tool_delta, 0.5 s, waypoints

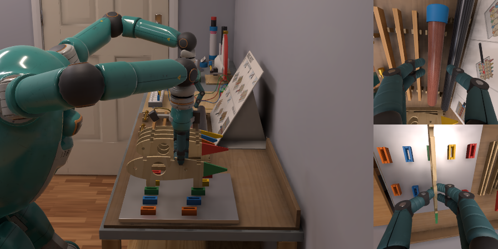R -10 505 1356, -1 99 12, 1 -12 99, 0, tips 0 -9 144, 12 7 146, -12 7 146. L 11 533 2008, 3 100 0, 100 -3 1, 42, tips 0 30 146, 12 -29 147, -12 -29 147. Base. Camera 628, 0 29 96, 100 -1 0

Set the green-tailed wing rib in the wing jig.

R499500512500499500500t500528482i500478488m500478488 L500500500500500500501t500500500i500500500m500500500 B500500500
